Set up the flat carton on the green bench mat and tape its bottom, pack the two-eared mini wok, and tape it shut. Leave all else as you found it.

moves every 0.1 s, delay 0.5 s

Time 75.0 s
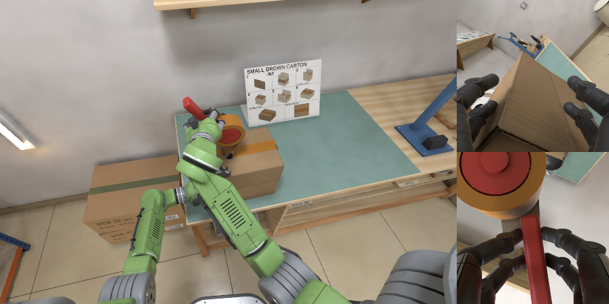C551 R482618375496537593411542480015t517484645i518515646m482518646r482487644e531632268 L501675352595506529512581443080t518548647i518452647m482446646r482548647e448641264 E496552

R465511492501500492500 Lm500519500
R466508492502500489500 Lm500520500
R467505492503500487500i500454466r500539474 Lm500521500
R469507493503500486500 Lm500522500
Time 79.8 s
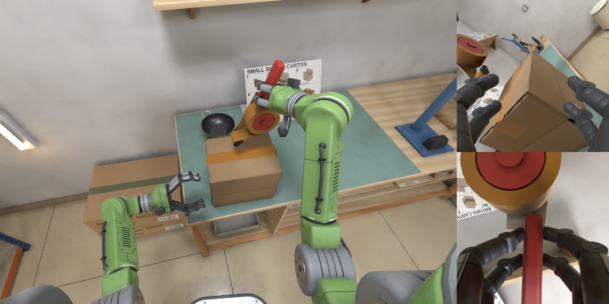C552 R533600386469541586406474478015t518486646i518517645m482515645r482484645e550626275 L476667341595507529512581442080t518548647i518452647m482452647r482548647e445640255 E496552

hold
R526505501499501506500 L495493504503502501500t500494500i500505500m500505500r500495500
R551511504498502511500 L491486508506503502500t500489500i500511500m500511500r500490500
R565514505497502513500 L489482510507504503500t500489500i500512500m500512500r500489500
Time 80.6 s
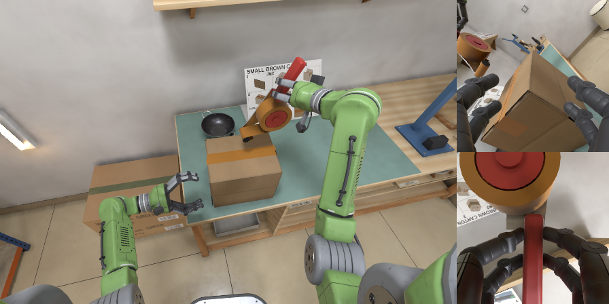C552 R545600388465539585409464479015t518486645i518517645m482515645r482484645e555625277 L474666341596506528511581443079t518547647i518453647m482453647r482547647e445640256 E496552

R549513500496508515500 L489485508506504502500t500506501i500490502m500490502r500510502
R540513497494512516500 L490486507506503502500
R531512494492516518500 L491487507505503502500r500510501
R522511491491519520500i501453468m501457472r501546463 L491488506505503502500
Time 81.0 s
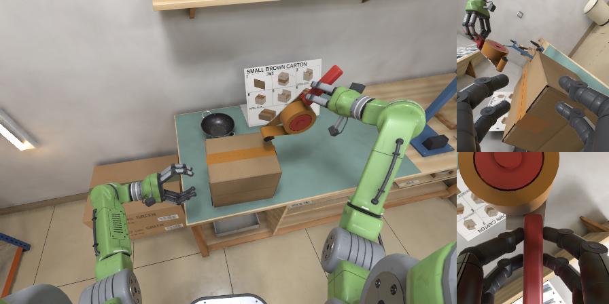C552 R571607391460536584417447484015t518486645i518517645m482515646r482485645e565624279 L469659346597508524505587451052t518535646i518467646m482467646r482534646e440638262 E496552

R515511489490522521500 L491489505505503502500
R511512487489523522500 L492490504504502501500
R509511487489524523500 L493489505504502501500
R509511488488524523500i501453466m501456471r501545465 L493490505504502502500
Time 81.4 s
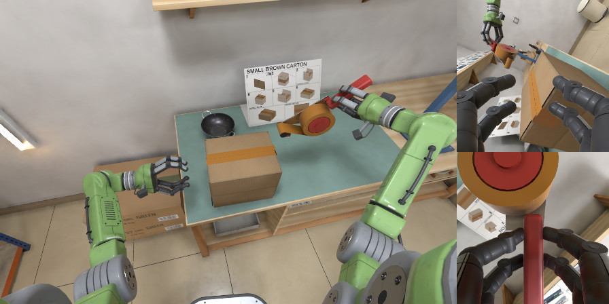C552 R592613391461532586429429495015t518486645i518516645m482516646r482485645e573623280 L465653349598509519499591459048t518533646i518469646m482469646r482531646e437635268 E496552

R509511488488524523500 L494490505504502502500
R510511488488524523500 L494490504504502502500
R510511488489524523500 L494490504504502501500
R510510489489524522500 L493490505504502501500
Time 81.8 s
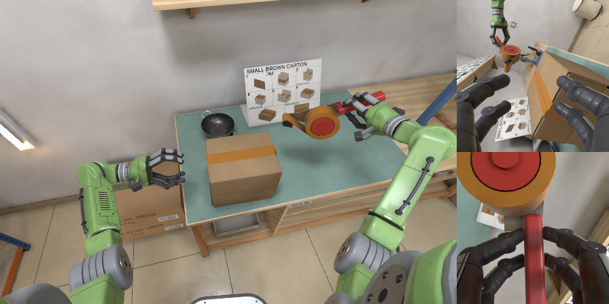C552 R600619388478536591455414524015t518486645i518517646m482516646r482485644e570625275 L462649352598511516496594465054t518535646i518465646m482465646r482536647e435632273 E496552

R510511488489524523500 L493490505504502502500
R511511488489524523500 L493490505504502502500
R511511488488524523500t501531481i501452465m501455470r501545465 L494490504504502501500
R511510489488524523500 L494490504504503501500
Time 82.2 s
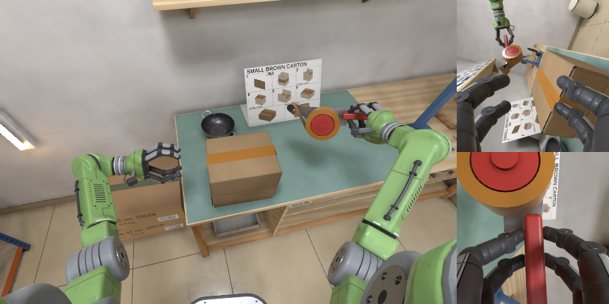C552 R605624383496547588497412547015t518486645i518517647m482516646r482486644e566624270 L460645355598512514492595470054t518535646i518465646m482465646r482536647e433630277 E496552

R511510489489524523500 L493490505504503502500
R512511489489524523500 L493490505504502502500
R512510489489524523500 L493490505504502502500
R512510488489524523500 L494490504504502502500
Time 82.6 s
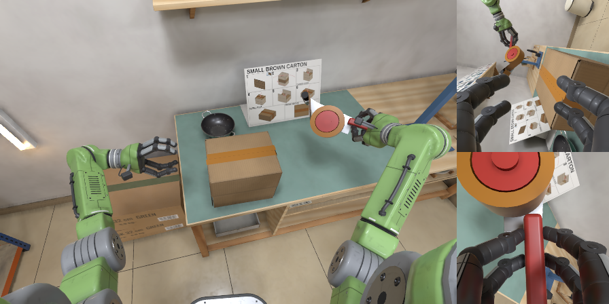C552 R610630379508562578540426554015t517486645i518517647m482516646r482486644e565621270 L457641357598514512489597476054t518535646i518465646m482465646r482536647e430627281 E496552

R512511488489524523500i501452464m501456470r501545466 L494489504504502502500
R512511489489524523500 L494490504504502501500
R512510489490523521500 L494491504504502501500
R508505492494515514500 L495493502
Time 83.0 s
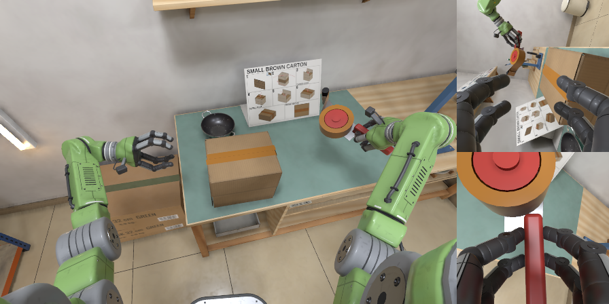C552 R615636374510577563577454544015t518486645i518517647m482516646r482486644e568615275 L455638360598515509487597482054t518535646i518465646m482465646r482536647e428624285 E496552

hold
L499499498
hold
R498497498502500500500
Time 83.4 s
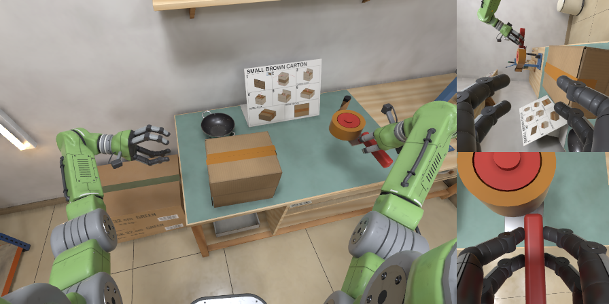C552 R620642370502588547597488519015t518486645i518517647m482516646r482485644e574606280 L452634362598517507484598488054t518535646i518465646m482465646r482536647e426620289 E496552

R499498499
hold
Rt499531482i501452463m501456471r501545467 L499500498
R499497498502500500500
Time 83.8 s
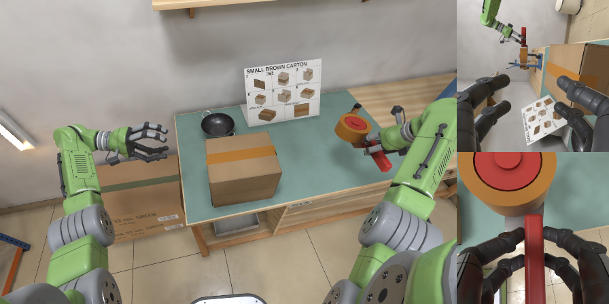C552 R622644368497591541600501506015t518486645i518517647m482516646r482485644e576603282 L451632363598517506483598490054t518535646i518465646m482465646r482536647e425619290 E496552

R499497498
hold
hold
B501496502
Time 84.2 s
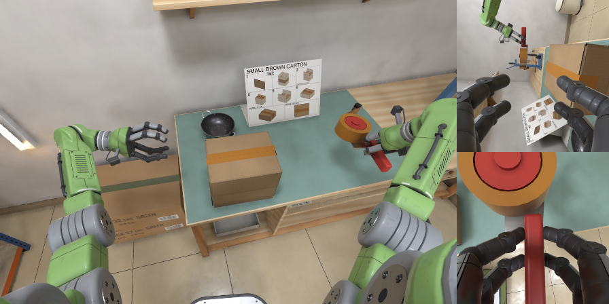C552 R622644368497591541600500506015t518486645i518517647m482516646r482485644e577603282 L451632363598517506483598490054t518535646i518465646m482465646r482536647e425619290 E496552

B506486507
B512471515
B518459522
B521451525
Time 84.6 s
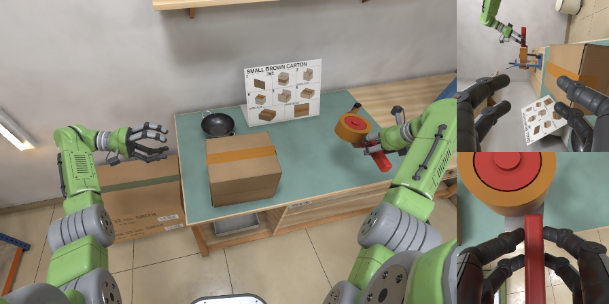C552 R622644368497591542600500506015t518486645i518517647m482516646r482485644e576604282 L451633363598517506483598490054t518535646i518465646m482465646r482536647e425619290 E496552

B521450525
B518456523
Rt500531482i501451462m501456471r501545467 B514467518
B508482510
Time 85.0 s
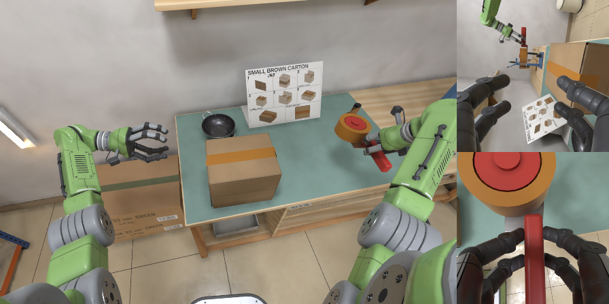C551 R623642368498591542600499506015t518486645i518517647m482516646r482485644e579604284 L452632363598517506484598490054t518535646i518465646m482465646r482536647e428619292 E496552

hold
L493498496
hold
hold
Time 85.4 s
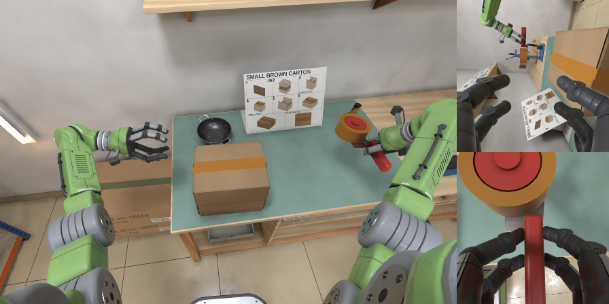C552 R621645367497591541600501506015t518486645i518517647m482516646r482485644e574603281 L450633362598518506483598490054t518535646i518465646m482465646r482536647e422619289 E496552

hold
hold
Ri501451462m501456471r501544468
hold
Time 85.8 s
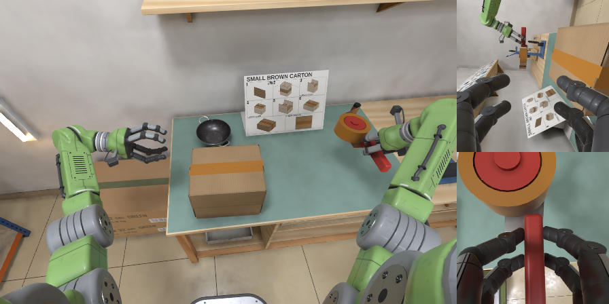C552 R621643367498591542600500506015t518486645i518517647m482516646r482485644e575604281 L450633362598517506484598490054t518535646i518465646m482465646r482536647e424619289 E496552

hold
hold
hold
R500502499e501503502 L501503499e500503502
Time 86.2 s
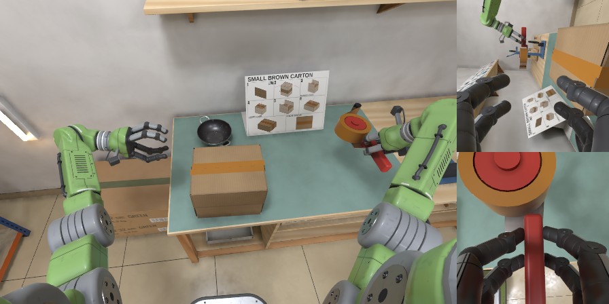C552 R621644368497591542600500506015t518486645i518517647m482516646r482485644e576604282 L451632363598517506483598490054t518535646i518465646m482465646r482536647e424619290 E496552

R500508499e501508501 L501508499e500509502
R500514499e500515501 L500515499e500515501
R499518499i501451461m501456471r501544468e500520501 L499520498e499519502
R499523498e500524501 L499525498e499521501
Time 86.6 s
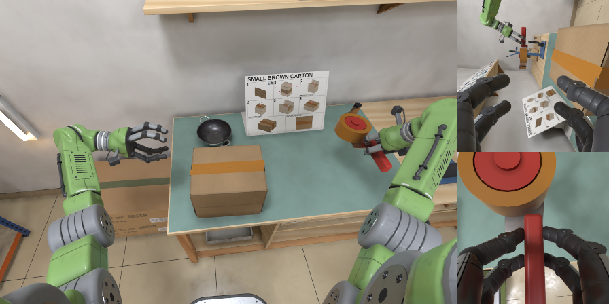C552 R622644368498591542600500506015t518486645i518517647m482516646r482485644e577604282 L451632363598517506483598490054t518535646i518465646m482465646r482536647e425619290 E496552

R499523498e500524501 L499525498e499522502
R500522498e500523501 L499523499e499522502
R500519498e500523501 L499521499e499522502
R499521498e500524501 L499523498e500523501
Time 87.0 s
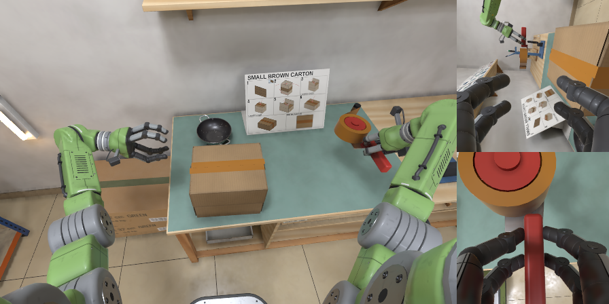C552 R621644368497591542600500506015t518486645i518517647m482516646r482485644e576603282 L451633363598517506483598490054t518535646i518465646m482465646r482536647e425619290 E496552

R499520499e500524501 L500522498e500523501
R499521499e501523502 L500522498e500523501
R500519499e501523501 L499521499e500522502
R500520498e500523501 L499521498e499522501
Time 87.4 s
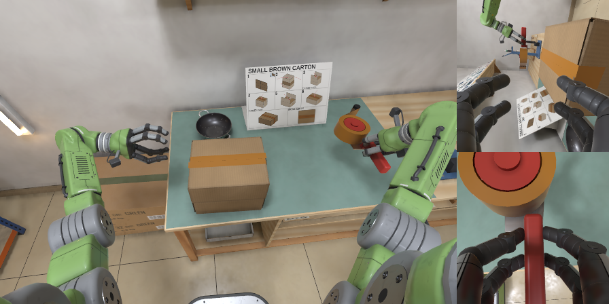C552 R622645368497591542600500506015t518486645i518517647m482516646r482485644e576604282 L451634363598517506483598490054t518535646i518465646m482465646r482536647e425619290 E496552

R499520498e500523501 L499522498e499522501
R499519498e500522501 L500521498e500522501
R499519499e500522501 L500521499e500522502
R500519499i501451460m501456471r501544469e501522501 L499521499e499522502
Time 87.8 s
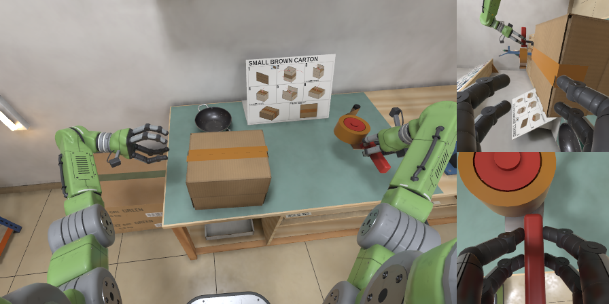C552 R622645368497591542600500506015t518486645i518517647m482516646r482485644e576604282 L451634363598517506483598490054t518535646i518465646m482465646r482536647e425619290 E496552

R499520499e500523501 L499522499e499522502
R499518498e500522501 L499520499e500521501
R499514498e501520501 L500515498e500520501
R500507499e501513502 L500508498e500513501
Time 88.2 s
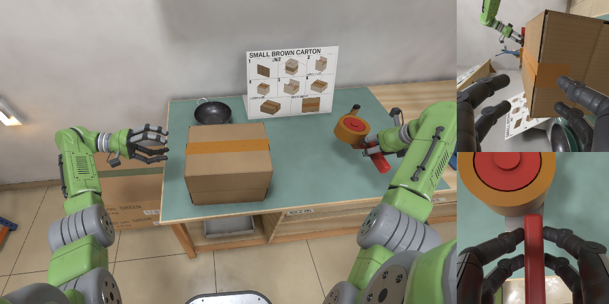C552 R621645368497591542600500506015t518486645i518517647m482516646r482485644e576604282 L451634363598517506483598490054t518535646i518465646m482465646r482536647e425619290 E496552

R500501499e501506502
hold
hold
hold
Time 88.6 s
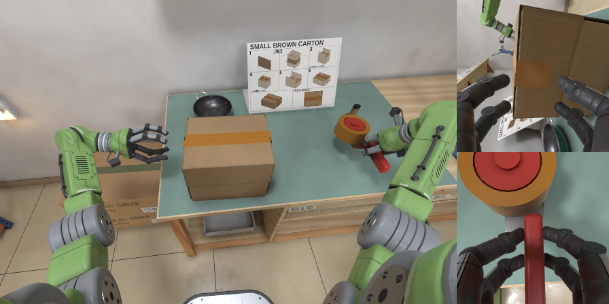C552 R621645368497591542600500506015t518486645i518517647m482516646r482485644e576604282 L451634363598517506483598490054t518535646i518465646m482465646r482536647e425619290 E496552

R498518506 L499500499
R498536514
R498542515
R499531512
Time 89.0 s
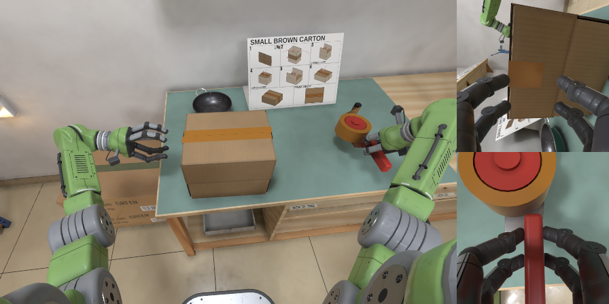C552 R622644368497591542600500506015t518486645i518517647m482516646r482485644e576604282 L451632363598517506483598490054t518535646i518465646m482465646r482536647e425619290 E496552

R499523507
R498517504
R499514504i500451459
R499514504
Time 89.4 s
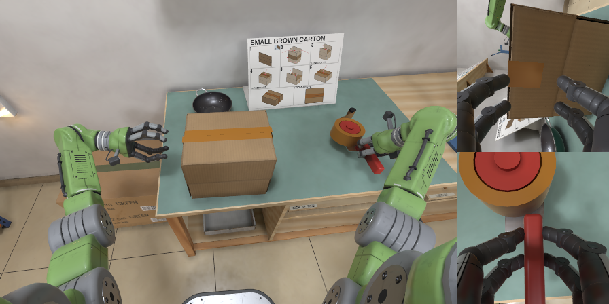C552 R621654372497591541600501506015t518486645i518517646m482516646r482485644e577606284 L451632363598517506483598490054t518535646i518465646m482465646r482536647e425619290 E496552

R499509502502500500500
R499503500i500452460
R500499499
hold
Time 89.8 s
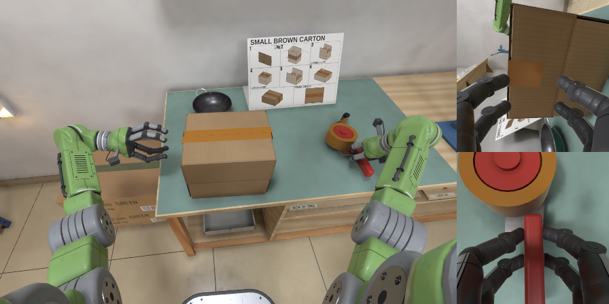C552 R621664375497591542600500506015t518486645i518517646m482516646r482485644e577610286 L451632363598517506483598490054t518535646i518465646m482465646r482536647e425619290 E496552

hold
hold
R500499499499500500500
hold
